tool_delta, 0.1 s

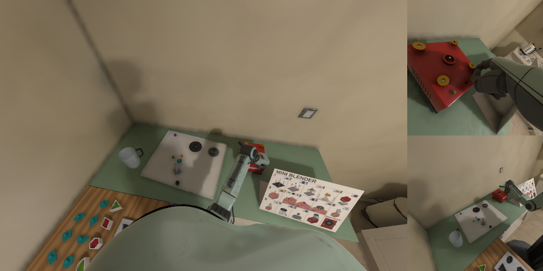R 342 811 436, 0 100 0, 98 0 21, 0, tips 42 93 114, 37 131 145, 7 48 77, -13 45 71. Base. Head -29 49. Camera 952, 0 76 65, 100 0 0

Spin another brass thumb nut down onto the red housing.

R499500500500500500500t500500500i500500500m500500500r500500500 B500500500
